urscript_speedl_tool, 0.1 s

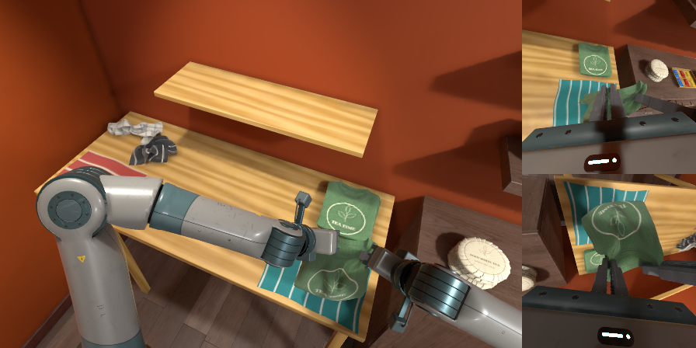R 271 713 374, -11 77 62, -84 -41 36, 8. L 183 689 426, 54 68 49, 84 -41 -36, 8. Base. Camera 983, 1 74 67, 100 -2 0

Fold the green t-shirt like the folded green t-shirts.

speedl(in_tool([-0.003, 0.001, 0.007, 0.00, 0.00, 0.00]), a=5) # right
rq_move(239) # right
speedl(in_tool([0.003, -0.004, 0.006, 0.00, 0.00, 0.00]), a=5) # left
rq_move(242) # left
set_base([0.000, 0.000, 0.00])
